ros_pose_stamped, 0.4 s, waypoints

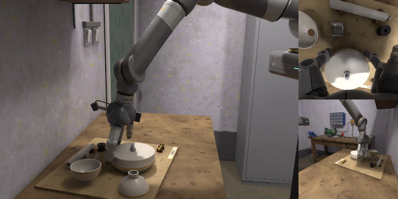R 751 -30 65, 20 -7 -98, -33 -94 0, 96, tips 0 -61 176, 30 125 157, 0 58 178, -30 125 157. Camera 856 937 482, -22 -94 -24, -97 23 1
pose: {position: {x: 0.7508, y: -0.0304, z: 0.0648}, orientation: {x: 0.980, y: -0.167, z: 0.104, w: 0.017}}
gripper: {position: 0.0960}
thumb: {thumb_x: 0.0000, thumb_y: -0.0614, thumb_z: 0.1757}
index: {index_x: 0.0303, index_y: 0.1250, index_z: 0.1566}
middle: {middle_x: 0.0000, middle_y: 0.0579, middle_z: 0.1780}
ring: {ring_x: -0.0303, ring_y: 0.1250, ring_z: 0.1566}

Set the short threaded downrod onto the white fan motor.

pose: {position: {x: 0.7333, y: -0.0249, z: 0.0601}, orientation: {x: 0.980, y: -0.167, z: 0.104, w: 0.018}}
gripper: {position: 0.0962}
thumb: {thumb_x: 0.0000, thumb_y: -0.0610, thumb_z: 0.1757}
index: {index_x: 0.0303, index_y: 0.1257, index_z: 0.1559}
middle: {middle_x: 0.0000, middle_y: 0.0590, middle_z: 0.1781}
ring: {ring_x: -0.0303, ring_y: 0.1257, ring_z: 0.1559}
